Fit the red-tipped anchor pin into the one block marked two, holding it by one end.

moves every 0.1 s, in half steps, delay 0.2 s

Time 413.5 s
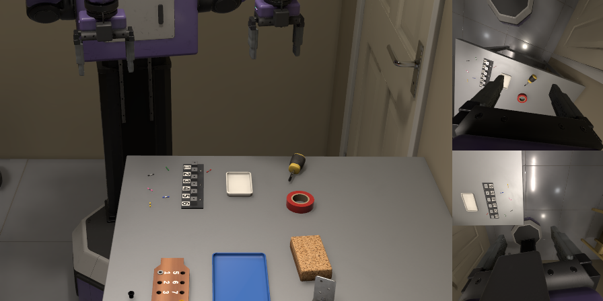C532 R440680618500600500402500479094e400630692 L534685653500600500598500520094e549635736

hold
L500500500500474500500
L500500500500432500500
L500498500500396500500e465468505
L497498501500382500500
L497498501500382500500
L500500500500382500500e453468505
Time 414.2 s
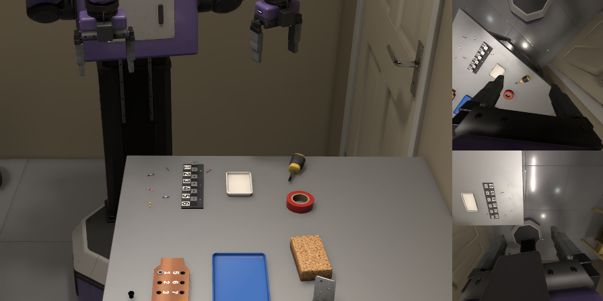C532 R440680618499600500402499480094e400630692 L534685653500600500579500562094e545631736

L500500500500382500500
L500500500500382500500e451474499
L491506494500404504500
L477518486498440510500
L460534475496468520500
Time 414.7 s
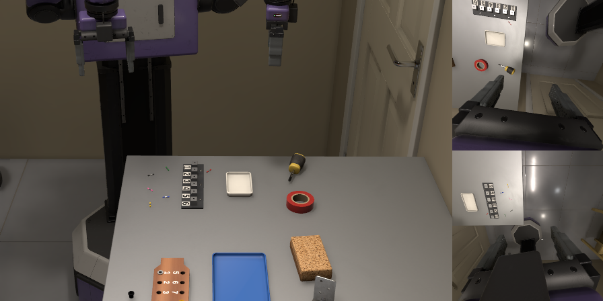C532 R440680618499600500402499480094e400630692 L534685653500600500494500600094e534624737

L448548468493478527500
L443554464489478532500
L441558465486478533500
L442556468486476533500e532522491
L446556469485476533500
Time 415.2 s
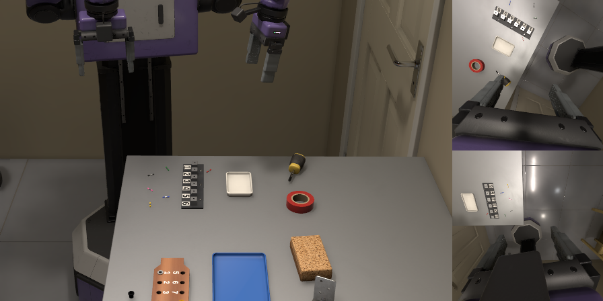C532 R440680618499600500402499480094e400630692 L524694646482598494467500594094e532625733

L450556469483476532500
L454558470483476532500
L457556474481476531500
L458556476479476530500
L462556478477476530500
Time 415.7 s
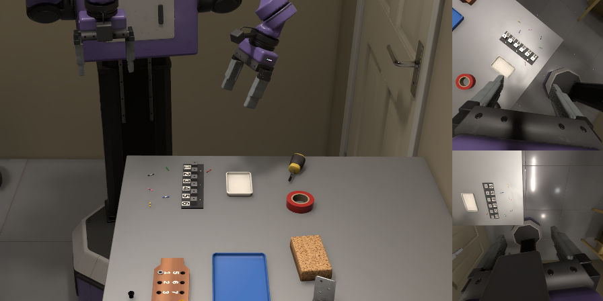C532 R440680618500600500402500480094e400630692 L512708639460589477448499586094e539630731

L464558481477474530500
L466558482476474527500
L470558483474476526500
L474552485476478522500
L480544490479480520500
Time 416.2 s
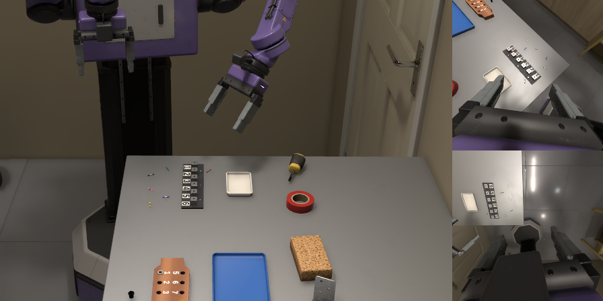C532 R440680618500600500402500480094e400630692 L503722634449572453432499573094e549638730

L488530493484486513500
L493520497488490508500
L494510498491494505500
hold
L498502499
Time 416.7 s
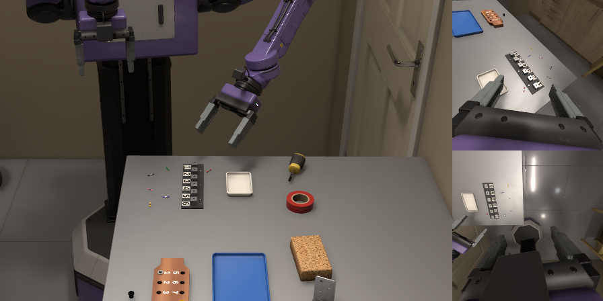C532 R440680618500600500402500480094e400630692 L500730632448559438423500564094e559652729

hold
hold
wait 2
L494512493500502500460
L488528487498502499460
L485546479498502499460
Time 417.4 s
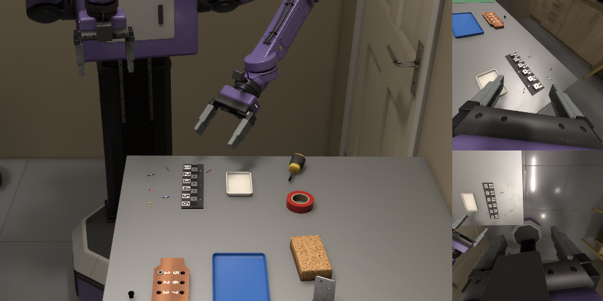C532 R440680618500600500402500480094e400630692 L499731632448558437422500563094e561654729

L486556477500502500460
L488556482500502500466
L493548491
L497532497
L500520500
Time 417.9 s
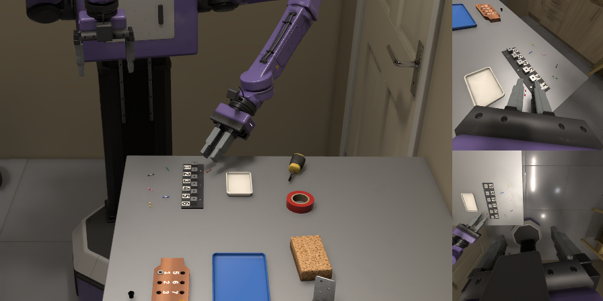C532 R440680618499600500402499480094e400630692 L496742627447558438424500565020e561663722

L500512500
hold
L498502499500502500500
hold
hold
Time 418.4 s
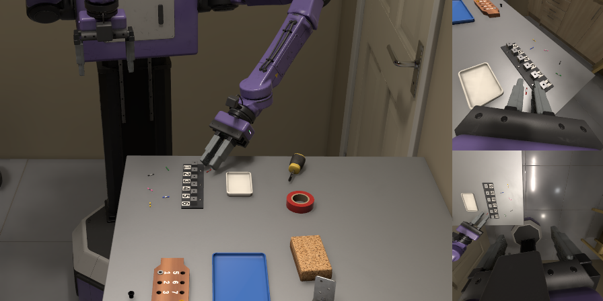C532 R440680618500600500402500480094e400630692 L496746627447557437424500565020e561668721

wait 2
L502502501499498502491
L502506501499496502500
L502510501
L500510500500498500500
L500508500
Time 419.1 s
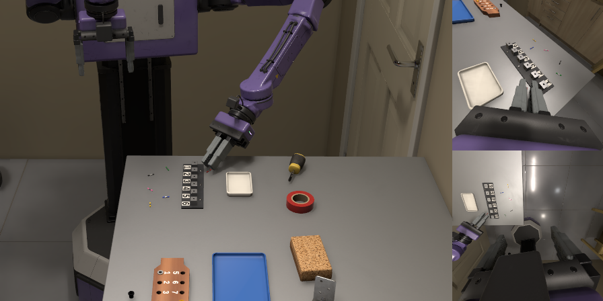C532 R440680618500600500402500480094e400630692 L496746627447557437423500564011e562669721

L500506500
L500504500
hold
hold
L498502499
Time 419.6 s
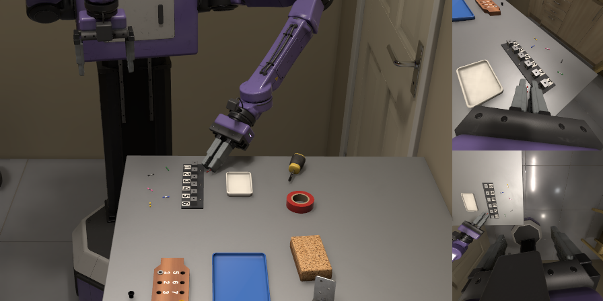C532 R440680618500600500402500480094e400630692 L496748627448557436423500564011e562670721

L497500501502500501495
hold
hold
L498500499
hold
hold
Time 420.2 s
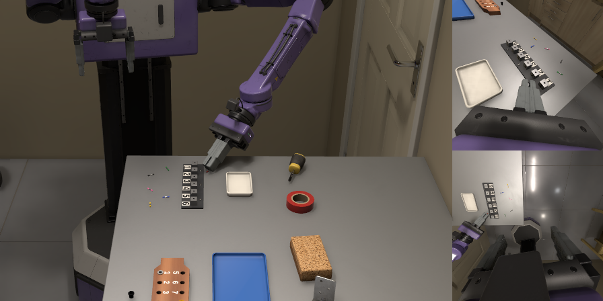C532 R440680618500600500402500480094e400630692 L496748627447557437423499564003e562670721

L500496500
L500492500499500497497
L500484500
L500478500500500500500
L500476500500500500506
L500478500
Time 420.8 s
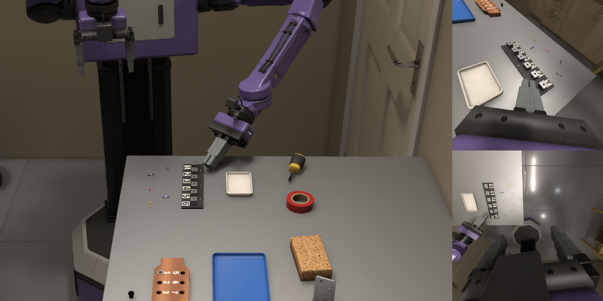C532 R440680618500600500402500480094e400630692 L496746627448557437423500564002e562668721

L500484500500500500500
hold
hold
hold
hold
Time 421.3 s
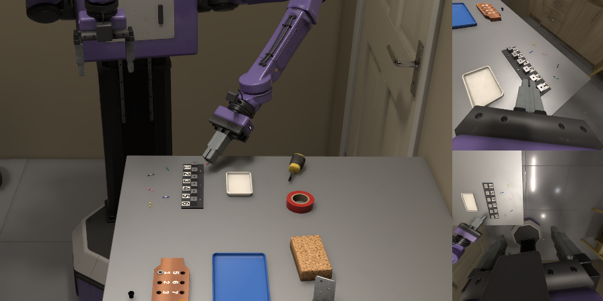C532 R440680618500600500402500480094e400630692 L496742627448557437423500564002e561665722

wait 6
Le495492496
hold
hold
Le493492495
Re490504494
Re472506484
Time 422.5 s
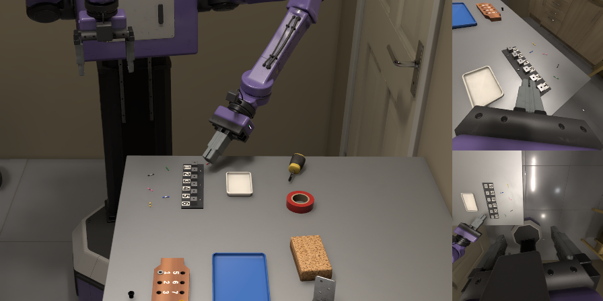C532 R440680618499600500402499480094e400630692 L496742627448557437423500564002e561664721

Re459512474
Re456516471
Re456520469
Re459522468
Re462526467 L500500500
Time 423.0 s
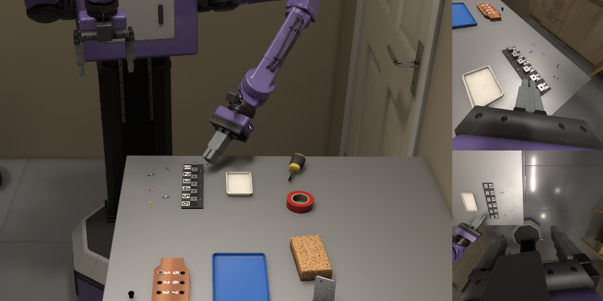C532 R440680618499600500402499479094e394632688 L496742627448557437423500564002e560663721

Re466528471 L500500500500498500500
R501506503496500500500 L498496499506490496500
R503512503494502500500 L498494499509482493500
R507516505489502500500 L498490499515474489500e481472492
R507520505487502501500 L497488501518468488500
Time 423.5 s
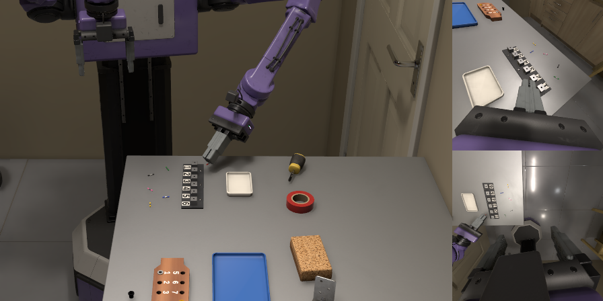C532 R440681618499600499402499480094e386637681 L496742627449558436422500562002e560663721

R507522505485502500500 L496488500522464488500
R507524505483504500500 L494490498524462488500
R507524505483504500500e479490509 L495490496524464488500
R507524505485502500500 L495490496523464490500
R507524505485502500500 L495490496525464493500
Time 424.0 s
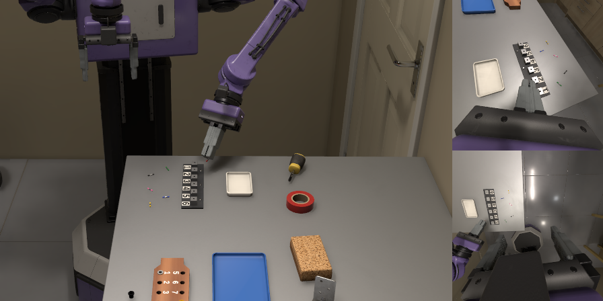C532 R442685619499599488402497482094e382634684 L495740627471571436408499540002e553655718

R509524506485502500500 L495492496524464495500
R509526506485502500500 L495492496526464495500
R507524505485502500500 L495494496526464495500
R505524504485504500500 L495494496527464498500
R507526505485504500500 L495494496526464500500
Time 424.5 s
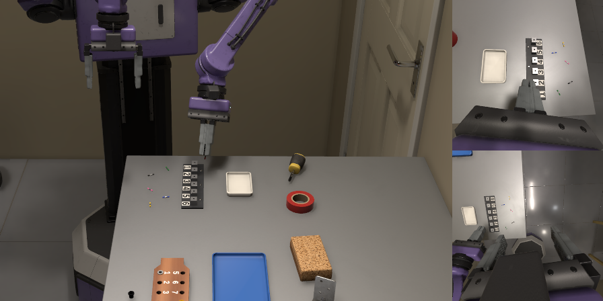C532 R444691620498597476401494485094e379632686 L494738626493584446401499512002e541646712

R509526506483502500500 L495494496524464504500
R509526506483502500500 L495496496524464504500
R507526505485502500500 L495498496524464505500
R507524505485504500500 L493498495524464505500
R507526505485504500500 L495500496523464507500
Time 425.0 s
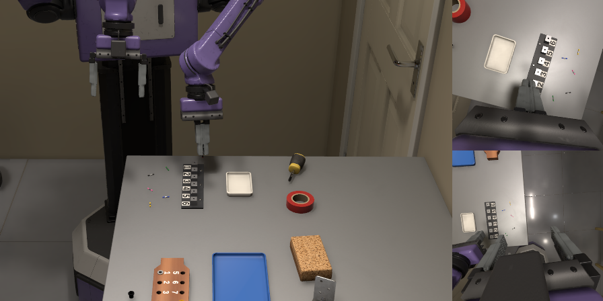C532 R445698621497593463401492488094e379629689 L493737625506594465402499482002e532647706

R508526507485502500500e511492509 L495498496523464507500
R508526507485502500500e513494510 L497500497522464509500
R507526505485502500500e517492511 L497500497521464511500
R507528505485502500500e523492514 L497502497521464513500
R509528506485502500500e527490513 L497502497520464515500
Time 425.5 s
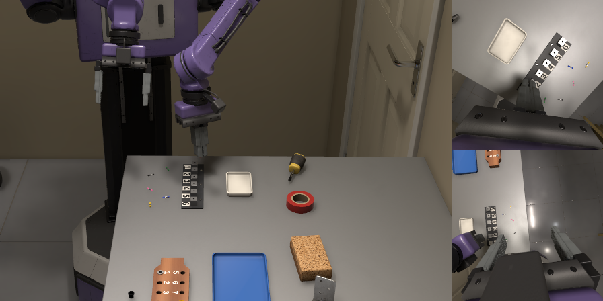C532 R447704623496588452401491491094e382627691 L492736624507599486411500454002e525651700

R508528507485504500500e531492515 L497504497519464516500
R506526507483504500500e534492516 L499504497518462518500
R506528507482502501500 L498504499518462518500
R506528507484502502500 L498504499516464519500
R507528505485502500500 L496506498516464519500
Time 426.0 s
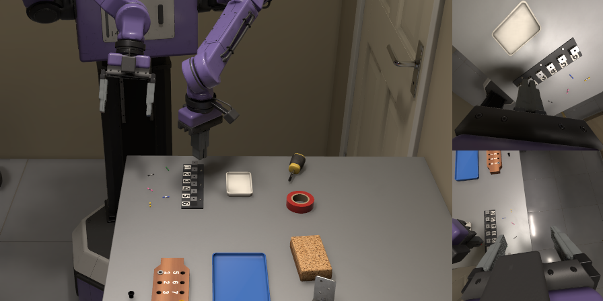C532 R449710624495581441401490495094e389625695 L491737623497600503429500430002e523658696

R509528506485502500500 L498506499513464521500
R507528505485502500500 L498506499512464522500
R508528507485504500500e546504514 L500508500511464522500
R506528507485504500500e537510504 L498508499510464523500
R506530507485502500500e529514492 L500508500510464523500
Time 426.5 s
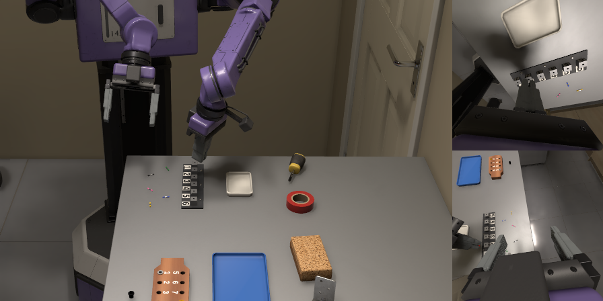C532 R450717625493573432401489498094e400625699 L490738623478597512453500412002e525664694

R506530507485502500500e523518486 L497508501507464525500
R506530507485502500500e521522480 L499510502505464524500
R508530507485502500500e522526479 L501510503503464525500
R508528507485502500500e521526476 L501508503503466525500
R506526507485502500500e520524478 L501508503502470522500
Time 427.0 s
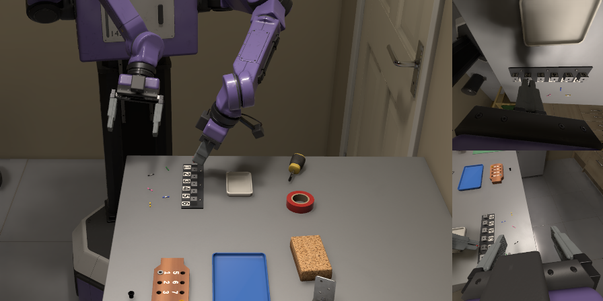C532 R452724626491564423401489502094e407628698 L490740623457590509480500402002e534669697

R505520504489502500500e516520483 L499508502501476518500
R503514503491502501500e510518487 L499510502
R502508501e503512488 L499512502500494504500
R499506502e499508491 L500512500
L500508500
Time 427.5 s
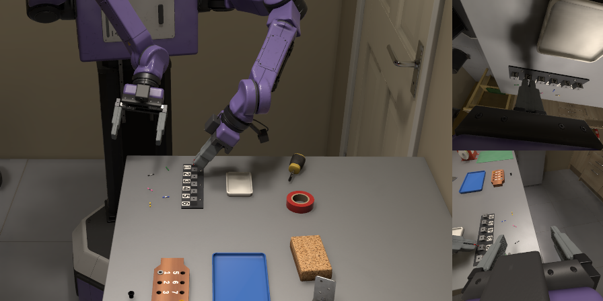C532 R453729628490555417401489505094e411633693 L490742623443582499502500400002e543672701

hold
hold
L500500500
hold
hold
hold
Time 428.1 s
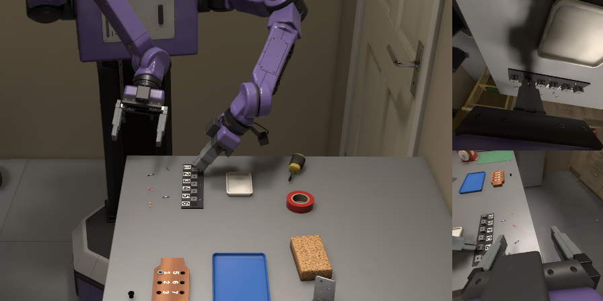C532 R453730628489554417401488505094e411634692 L490744623442582498503500400002e543673701

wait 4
L500500500498500488500
L502500501500500478500
L502500501499500480500
L500502500
L500506500
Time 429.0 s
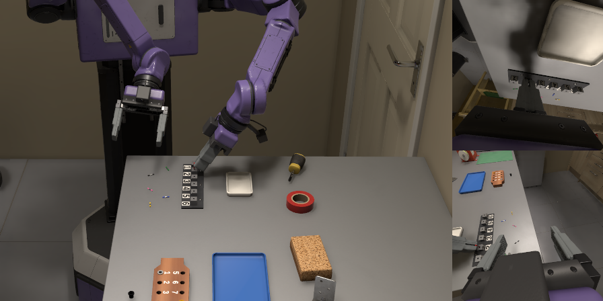C532 R453730628489554417401488505094e411634692 L491744623449586498503500400002e542671701

L502506501
L502506501
L499506502
hold
hold
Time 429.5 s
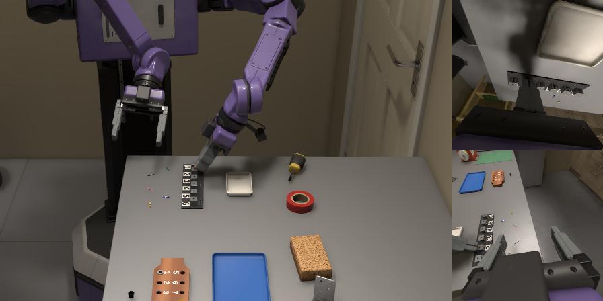C532 R453730628489555417401488505094e411634692 L491745623451587498503499400002e541670700

hold
hold
L500500500500500494500
L500502500501500487500
L500500500501500477500
L502500501501500470500
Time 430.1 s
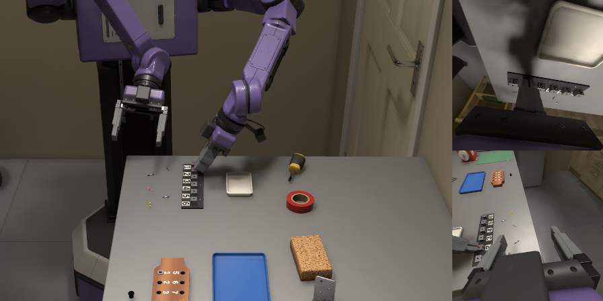C532 R453730628489555417401488505094e411634692 L491746623453588498503499400002e541670700

L502498501501500466500
L502498501501500466500
L500498500501500466500
L500498500503500467500
L500498500501500466500
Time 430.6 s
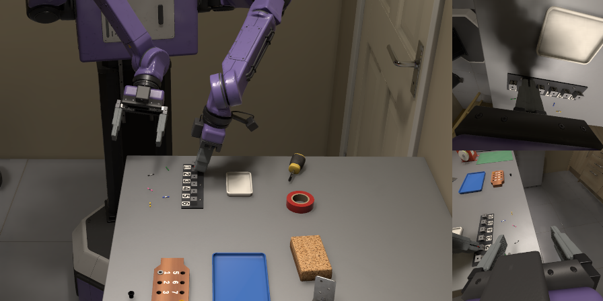C532 R453730628489554417401488505094e411634692 L491746623476597499503499400002e533663698

L500498500501500470500
L500502500500502478500
L497504501
L497506501
L497506501
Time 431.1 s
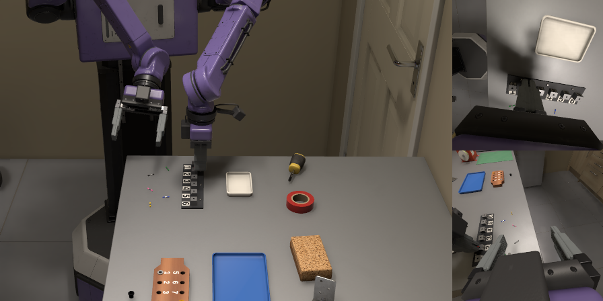C532 R453730628489554417401489505094e411634692 L491746623499600500503500400002e522659695

hold
hold
L497502501502500501490
L499500502502500501510
hold
hold
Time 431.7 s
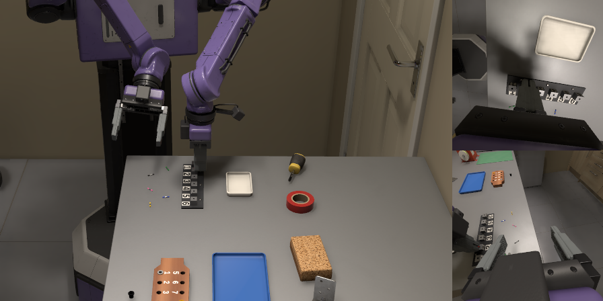C532 R453730628489554417401488505094e411634692 L491746623499600499503499400002e521659695

hold
L500498500
L498490499
L500480500
L502462501
L504448500500500500528
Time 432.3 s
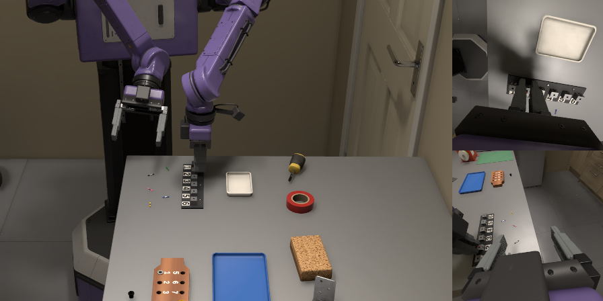C532 R453730628489555417401488505094e410634692 L491745623499600500503500400012e521658695

L509434499
L513428501
L514438502
L510454502
L506476500
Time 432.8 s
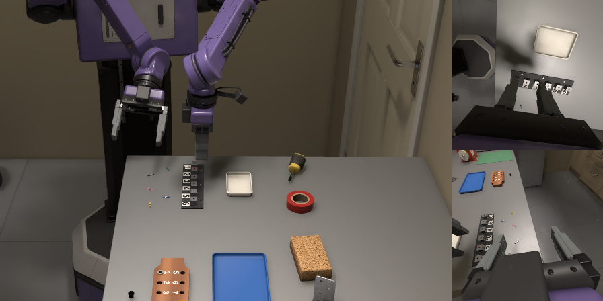C532 R453730628489554417401488505094e411634692 L493733623499600500503500400040e522653698

hold
hold
hold
hold
hold
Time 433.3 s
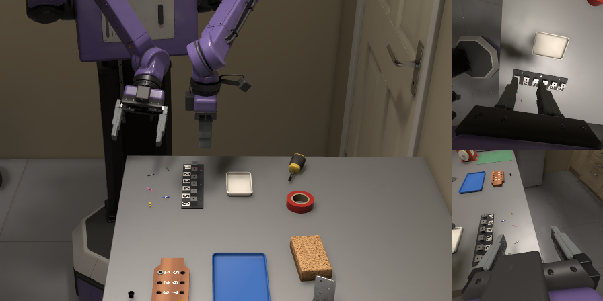C532 R453730628489555417401488505094e411634692 L494727623499600500503500400040e523650700

hold
hold
hold
hold
hold
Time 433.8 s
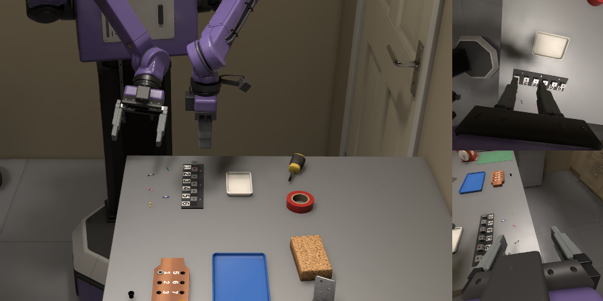C532 R453730628489555417401488505094e411634692 L494727623499600500503500400040e522650700

hold
hold
hold
hold
hold
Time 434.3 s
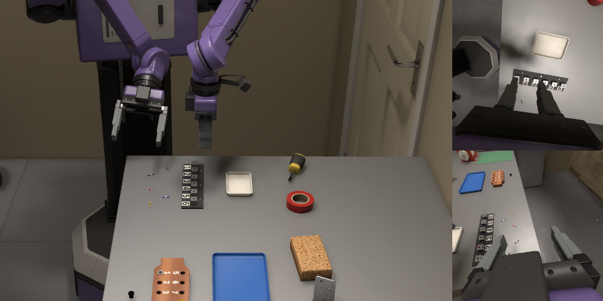C532 R453730628489555417401488505094e411634692 L494727623499600500503500400040e522650700

done
